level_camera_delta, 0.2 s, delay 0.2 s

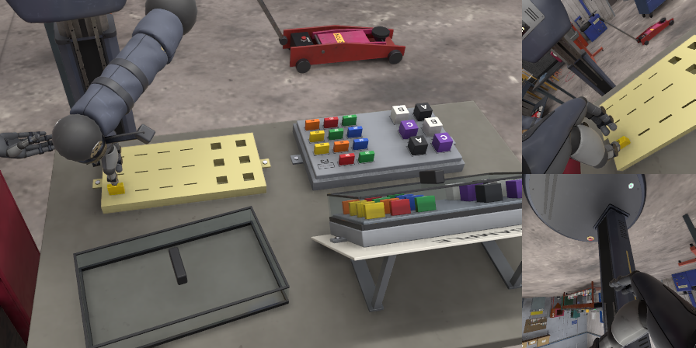R -601 983 1119, 95 -20 24, 2 80 61, 96, tips 15 -12 123, 21 106 124, 4 106 125, -13 107 122, -28 104 102. L -285 730 738, 1 100 5, 17 4 -98, 17, tips 15 -31 124, 23 -63 126, 6 -63 125, -10 -40 66, -21 -39 59. Base. Camera 1666, 0 70 71, 100 0 0

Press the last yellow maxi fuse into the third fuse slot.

R501500500500500500500 L496530499499500500499t500501500i500500500m500501500r500500499l500500500 B500500500
